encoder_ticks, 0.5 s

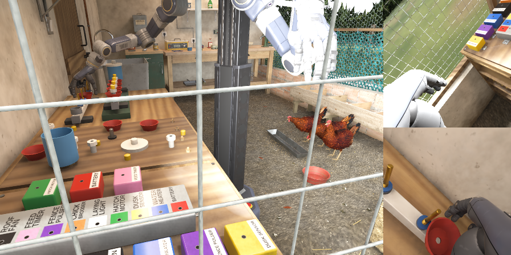R joints 83 58 -97 85 37 -50 37, 500 -436 924, 0 0 -100, 94 -35 0, 83, tips 15 -3 124, 24 96 126, 6 96 125, -10 40 66, -21 39 60. L joints 100 45 -48 109 38 -97 10, 322 551 1110, 0 0 -100, -77 -64 0, 96, tips 15 12 123, 21 -106 124, 4 -106 125, -13 -107 122, -28 -104 102. Torso joints 704. Base. Camera 953 811 1221, -64 -67 -38, -72 69 -2
2988,2708,939,3019,2464,1485,2473,83,15,-3,124,24,96,126,6,96,125,-10,40,66,-21,39,60,3187,2564,1501,3291,2483,949,2158,96,15,12,123,21,-106,124,4,-106,125,-13,-107,122,-28,-104,102,704,0,0,2048

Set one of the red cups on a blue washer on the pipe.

2986,2709,940,3018,2466,1484,2472,61,15,8,124,24,87,126,6,86,125,-10,40,66,-21,39,60,3187,2563,1501,3292,2483,949,2158,96,15,12,123,21,-106,124,4,-106,125,-13,-107,122,-28,-104,102,704,0,0,2048
